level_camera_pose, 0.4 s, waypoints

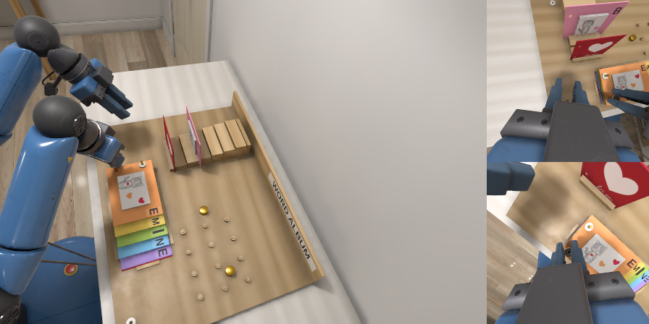R -226 607 394, 10 95 29, 94 0 -33, 16. L -223 568 521, 58 82 0, 0 0 -100, 24. Base. Camera 692, 12 82 56, 99 -14 0
R444652348510595529594500467016 L444642380558582500500500400024 B500500500

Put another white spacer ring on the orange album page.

R444655348510595529594500467000
